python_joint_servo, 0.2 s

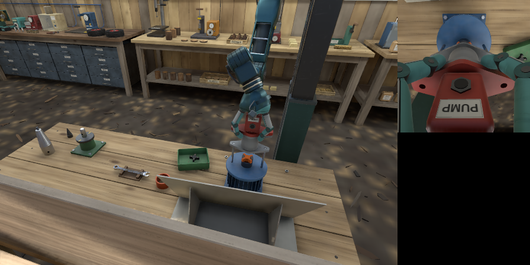R joints -85 21 103 39 -103 128, 51 423 266, -1 0 -100, 89 -45 -1, 67, tips 0 -37 151, 31 18 151, -45 26 153. Torso joints 833. Base. Camera 3 1066 692, 29 -78 -56, -94 -34 -1
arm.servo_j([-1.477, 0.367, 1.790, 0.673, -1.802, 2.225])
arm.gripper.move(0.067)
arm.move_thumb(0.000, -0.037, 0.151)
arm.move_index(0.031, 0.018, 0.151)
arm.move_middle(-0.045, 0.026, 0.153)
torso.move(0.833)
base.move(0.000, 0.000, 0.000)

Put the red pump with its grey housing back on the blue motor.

arm.servo_j([-1.478, 0.367, 1.792, 0.674, -1.805, 2.229])
arm.gripper.move(0.052)
arm.move_thumb(-0.001, -0.018, 0.144)
arm.move_index(-0.005, 0.014, 0.136)
arm.move_middle(0.005, -0.001, 0.128)
